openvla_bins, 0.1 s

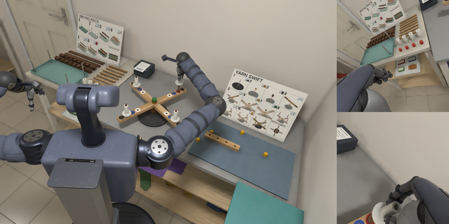R 70 -206 1365, -8 69 72, 24 -69 68, 14, tips 15 32 124, 24 61 125, 6 61 125, -10 43 56, -22 42 51. L -631 -55 1102, -7 72 69, -1 69 -72, 96, tips 15 12 123, 21 -106 124, 4 -106 125, -13 -107 122, -28 -104 102. Base. Camera 1009, 7 -72 -69

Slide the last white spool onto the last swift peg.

128 132 132 128 128 128 1 128 128 128 128 128 128 128 128 128 128 128 128 128 128 128 128 128 128 128 128 128 255 128 128 128 128 128 128 128 128 128 128 128 128 128 128 128 128 128 128
